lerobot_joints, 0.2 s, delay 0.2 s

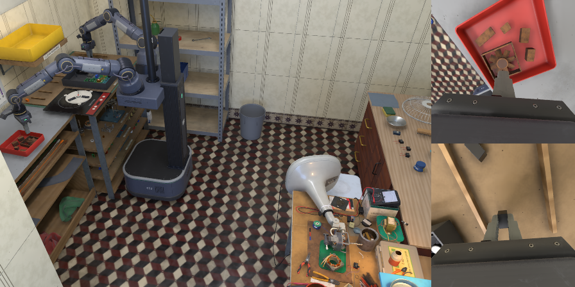R joints 15 62 -11 50 -12 59 -1, 631 -406 60, 6 -3 -100, -23 -97 1, 17. L joints 34 57 -21 41 4 69 12, 506 617 87, 0 0 -100, 83 -55 0, 0. Torso joints 558. Base. Camera -838 2051 1316, 14 -77 -62, -98 -19 1
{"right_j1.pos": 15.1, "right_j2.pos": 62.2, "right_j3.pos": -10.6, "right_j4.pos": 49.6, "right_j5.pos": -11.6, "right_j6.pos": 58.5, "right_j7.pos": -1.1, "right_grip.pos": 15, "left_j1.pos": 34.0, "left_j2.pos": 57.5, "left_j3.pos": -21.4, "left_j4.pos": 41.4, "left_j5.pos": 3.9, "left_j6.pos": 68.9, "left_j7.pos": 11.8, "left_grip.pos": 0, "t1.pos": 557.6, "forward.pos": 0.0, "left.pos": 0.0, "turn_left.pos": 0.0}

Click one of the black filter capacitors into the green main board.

{"right_j1.pos": -1.2, "right_j2.pos": 51.9, "right_j3.pos": -20.4, "right_j4.pos": 71.6, "right_j5.pos": -9.2, "right_j6.pos": 52.1, "right_j7.pos": 36.3, "right_grip.pos": 0, "left_j1.pos": 34.0, "left_j2.pos": 57.5, "left_j3.pos": -21.4, "left_j4.pos": 41.3, "left_j5.pos": 3.9, "left_j6.pos": 68.9, "left_j7.pos": 11.8, "left_grip.pos": 0, "t1.pos": 557.5, "forward.pos": 0.0, "left.pos": -0.2, "turn_left.pos": 0.0}
